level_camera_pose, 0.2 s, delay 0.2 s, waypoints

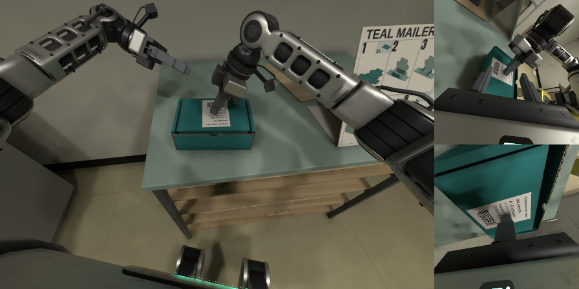R -7 303 373, -43 90 -1, 1 0 -100, 0. L -89 220 438, 88 41 -25, 1 -53 -85, 60. Base. Head 10 51. Camera 394, 0 78 63, 100 0 0
R498576343457590499501500400000 L478555360588541475501447415060 B500500500 E500500

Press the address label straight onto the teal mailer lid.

R498574345458591500501500400000 L473552361587541475500447415060 E501500
